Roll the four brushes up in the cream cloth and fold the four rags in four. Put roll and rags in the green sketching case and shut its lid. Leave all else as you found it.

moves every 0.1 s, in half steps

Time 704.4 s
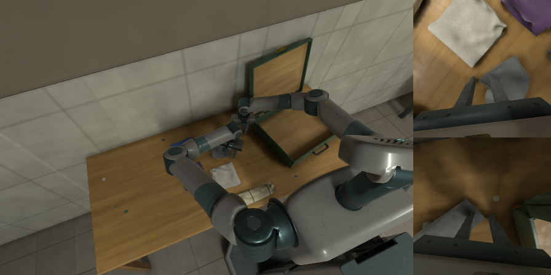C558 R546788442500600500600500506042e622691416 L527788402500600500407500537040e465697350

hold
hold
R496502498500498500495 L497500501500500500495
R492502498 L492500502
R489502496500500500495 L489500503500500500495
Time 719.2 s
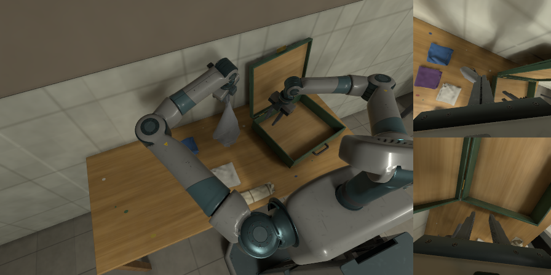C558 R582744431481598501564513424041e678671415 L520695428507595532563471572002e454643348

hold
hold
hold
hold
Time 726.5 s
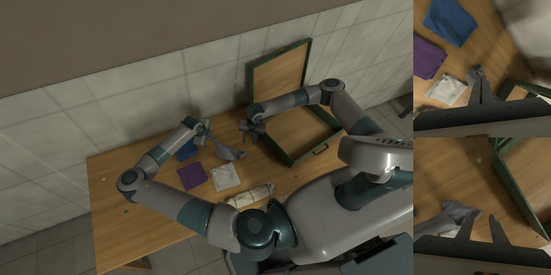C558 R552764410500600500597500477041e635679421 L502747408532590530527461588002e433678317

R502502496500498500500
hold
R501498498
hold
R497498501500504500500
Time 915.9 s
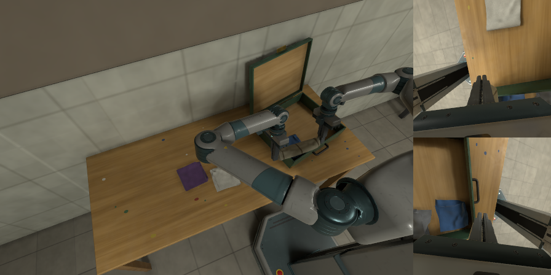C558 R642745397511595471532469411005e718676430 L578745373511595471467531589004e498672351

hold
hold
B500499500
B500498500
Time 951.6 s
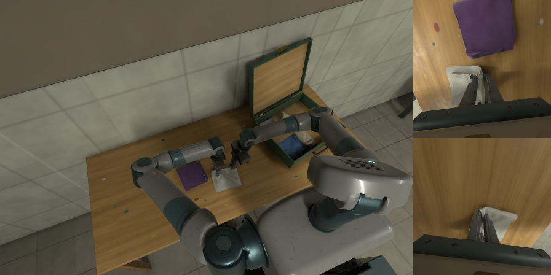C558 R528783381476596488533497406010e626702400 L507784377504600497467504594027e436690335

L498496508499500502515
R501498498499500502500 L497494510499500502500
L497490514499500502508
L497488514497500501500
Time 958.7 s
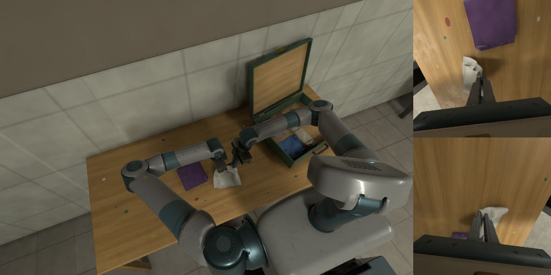C558 R529771378480598493533500406010e624694403 L512771372513599504467500594006e430687330

R501498498500500500500
hold
hold
R502484496501498498500 L503484495501498498500
R504468493502496496500 L505466491502496496500e490480497
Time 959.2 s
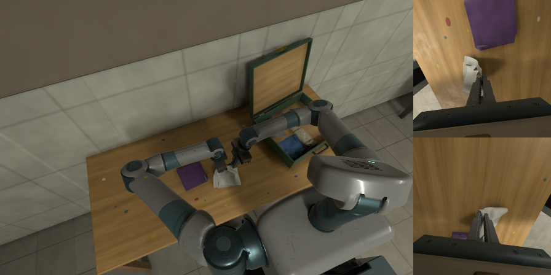C558 R529770378481598493534500406010e623694404 L512770372514599505466500594006e430686330

R506446489503494495500 L508446486504494493500
R507432488503492490500 L510432482505492491500
R511422488504490489500 L513424480503492490500
R513418489504490489500 L516418484503490490500
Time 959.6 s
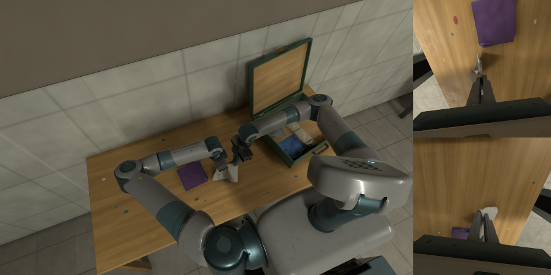C558 R530759376486599495538500407010e620687406 L513759369518598508462500593006e426682327

R525418496502490492500 L529418489502490492500
R538416502500488496500 L541416495502488496500
R550416509501488498500 L552416501501488498500
R556416510500486500500 L559414505500488500500
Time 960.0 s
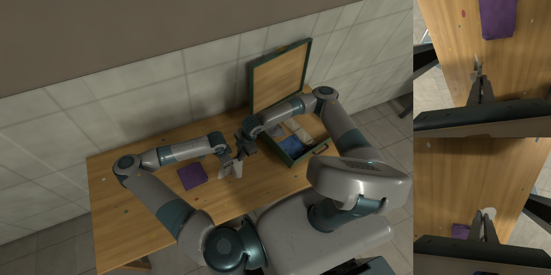C558 R536745377489599495544500410010e623678408 L520745369520597510456500590006e427676330

R557416513500486500500e556438506 L561416506500488500500e541450554
R555418512498488499500 L559416505500488500500
R549426511499490497500 L553426504500488500500
R539438508499492497500 L542438502500490500500
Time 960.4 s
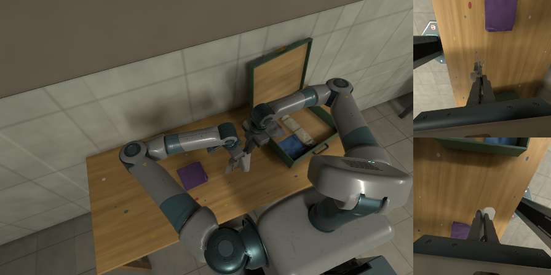C558 R545732379489599494550500413010e632668409 L529732370519597511450500587006e434668339

R526460503 L527462501
R513480501500496500500 L513480501
hold
hold
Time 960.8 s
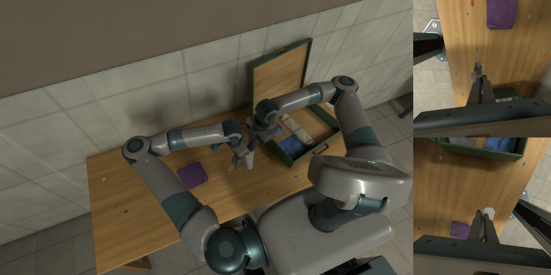C558 R547729380489599494552500414010e635665409 L532729371519598512449500586006e437665342

R499498497
hold
hold
hold
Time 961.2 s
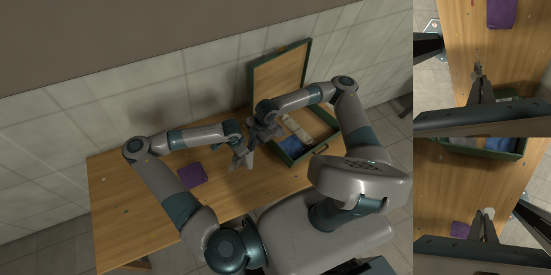C558 R547729380489599494552500414010e635665409 L532729371519597512449500586006e437665342

B500497500
B500490500
B500481501
L507498499 B499472501
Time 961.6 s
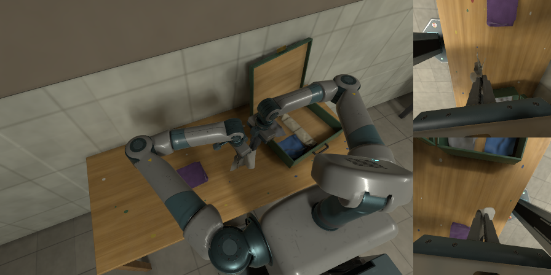C558 R551729381490599494552500415010e639665410 L536729372519597512448500586006e441665343

B499465500
B499457500
B499451501
B498445501
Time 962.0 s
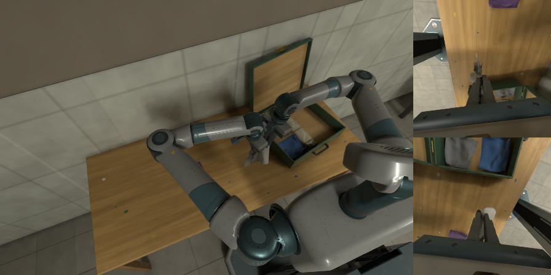C558 R570729388490599494552500415010e656665416 L555729379519597512448500586006e458665349

B498440501
B499436501
B499433501
B498431501
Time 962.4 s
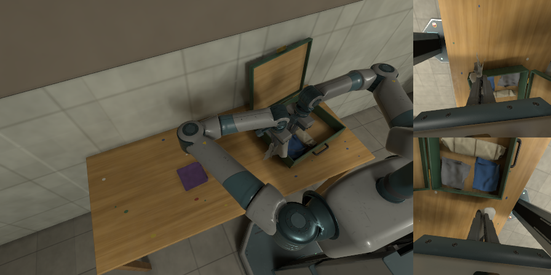C558 R597729397490599494552500415010e681665425 L581729388519597512448500585006e483665357

B498430501
B499430501
B499431501
B498433500
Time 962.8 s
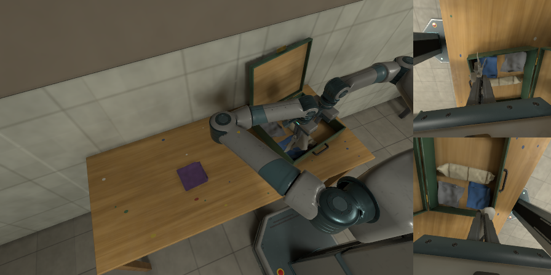C558 R625729407489599494553500415010e709665435 L610729397519598512448500585006e512665367

B498436500
B499440501
B499445501
B499452501
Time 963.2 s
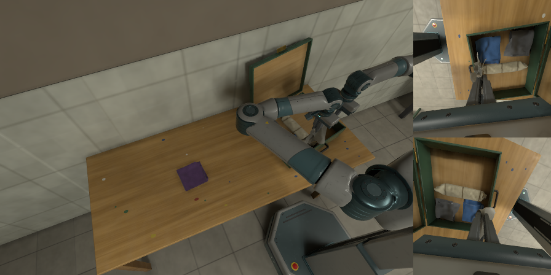C558 R650729415489599493553500415010e734665444 L634729406519598512448500585006e537665375

B499459501
B499466500
B499473500
B500482500
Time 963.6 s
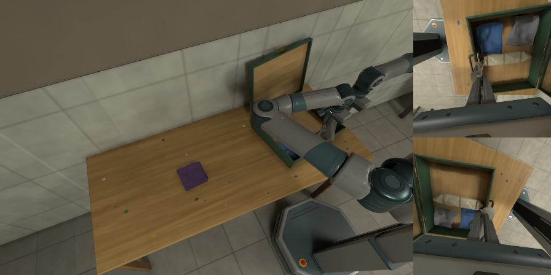C558 R662729420489599493553500415010e748665449 L647729410519598512448500585006e551665380

B500491500
hold
hold
hold
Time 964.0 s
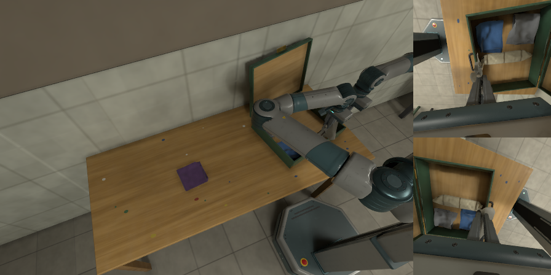C558 R663729420490599494553500415010e751665450 L647729410519597512448500585006e553665380

hold
hold
hold
hold
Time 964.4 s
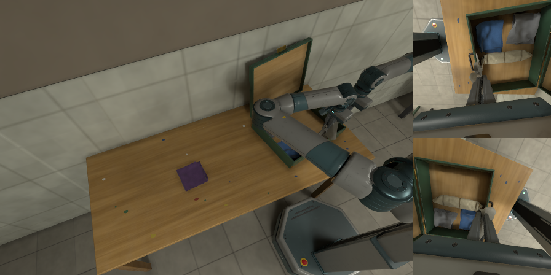C558 R663729420489599494553500415010e751665450 L648729411519597512448500585006e554665381

hold
hold
hold
hold
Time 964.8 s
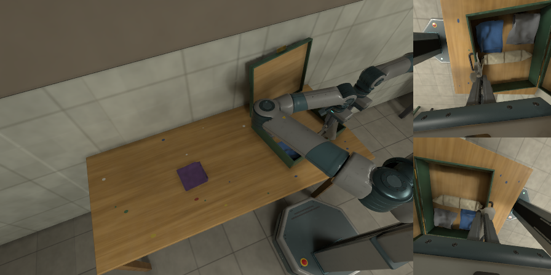C558 R663729420489599494553500415010e751665450 L648729411519597512448500585006e554665381

hold
R512502511 L512502511
R525504525501500498500 L525504525501500498500
R540510543 L540510543
R553512554501502498500 L553512554502500496500
